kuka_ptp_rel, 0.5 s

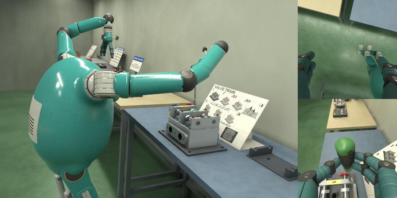R joints 90 51 -35 55 112 -88 41, 613 -153 1226, 18 77 -61, 98 -22 2, 22, tips 0 -21 145, 12 20 146, -12 16 146. L joints 166 97 -131 94 -60 111 -68, 337 430 1255, 0 0 -100, 0 -100 0, 126, tips 0 75 145, 12 -74 147, -12 -74 147. Torso joints 484. Base. Camera -417 -1158 1400, 56 79 -24, 82 -56 7

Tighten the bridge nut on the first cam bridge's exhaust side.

R: PTP_REL {A1 -4.16, A2 6.96, A3 -1.95, A4 20.03, A5 -9.95, A6 14.31, A7 26.29}
R: GRIP(7.5)
